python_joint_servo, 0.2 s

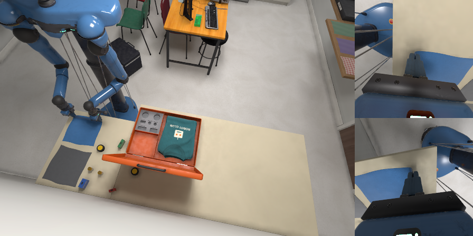R joints -20 -19 112 0 -91 -70, 305 -134 43, 3 0 -100, -100 0 -3, 2. L joints -30 -17 110 -1 -92 -61, 302 93 43, 3 0 -100, 100 0 3, 3. Torso joints 779. Base. Camera 794 766 1377, -43 -3 -90, -18 98 5
right.servo_j([-0.354, -0.338, 1.955, -0.007, -1.590, -1.217])
right.gripper.move(0.002)
left.servo_j([-0.515, -0.296, 1.926, -0.014, -1.607, -1.056])
left.gripper.move(0.003)
torso.move(0.779)
base.move(0.000, 0.000, 0.000)

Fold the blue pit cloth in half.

right.servo_j([-0.339, -0.302, 1.967, -0.008, -1.649, -1.233])
right.gripper.move(0.000)
left.servo_j([-0.490, -0.262, 1.936, -0.008, -1.659, -1.082])
left.gripper.move(0.000)
